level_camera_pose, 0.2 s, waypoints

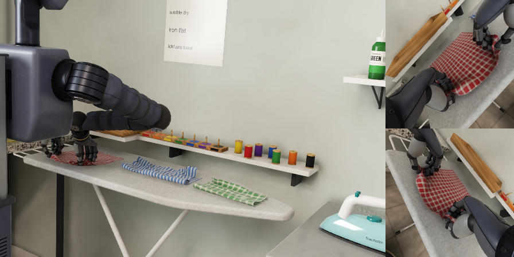R -406 512 1750, 0 100 3, 5 -3 100, 5, tips 17 45 118, 20 61 123, 4 68 123, -12 69 122, -28 71 109. L -553 511 1851, 2 100 2, -74 3 -67, 16, tips 16 -37 121, 21 -65 124, 4 -70 124, -13 -68 122, -28 -70 109. Base. Camera 1403, 1 19 98, 100 -7 0
R398628688500600503505497600005t500500500i500500500m500500500r500500500l500500500 L362628713502600502426503433016t500500500i500500500m500500500r500500500l500500500 B500500500

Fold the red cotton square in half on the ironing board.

R398628687500600502505498600025t498482505i501508502m500502501r500502500l501502500 L361628713502600501426502433023t499508503i500499501m500502501r500502500l500501500
